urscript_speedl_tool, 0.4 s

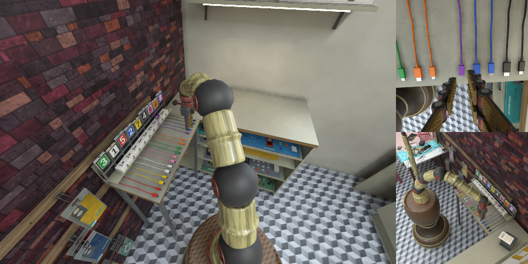R -62 694 728, 0 100 1, 33 -1 94, 21. Base. Camera 765, 0 72 70, 100 0 0

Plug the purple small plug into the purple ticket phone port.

speedl(in_tool([0.049, 0.001, 0.108, 0.00, -0.01, 0.05]), a=5)
rq_move(218)
set_base([0.000, 0.000, 0.000])
